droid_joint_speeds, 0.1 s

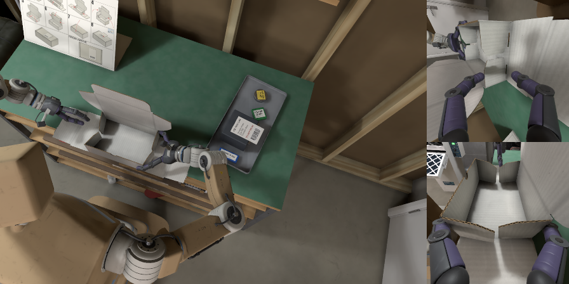R joints 48 41 -58 86 -54 22 122, 397 -97 46, 0 88 -47, 100 0 0, 126, tips 0 -85 138, 0 82 140. L joints 68 56 -87 96 -35 26 48, 407 168 69, 9 -83 -55, -6 55 -83, 49, tips 0 33 146, 0 -33 147. Torso joints 490. Base. Camera 39 -370 1230, 37 3 -93, 32 -94 9

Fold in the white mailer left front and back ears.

[0.00, 0.00, 0.00, 0.00, 0.00, 0.00, 0.00, 0.00, 0.000, 0.000, 0.000, 0.000, 0.000, 0.000, 0.16, 0.57, -0.09, 0.25, -0.37, 0.19, -0.39, 0.61, 0.000, 0.000, 0.000, 0.000, 0.000, 0.000, 0.000, 0.000, 0.000, 0.00]
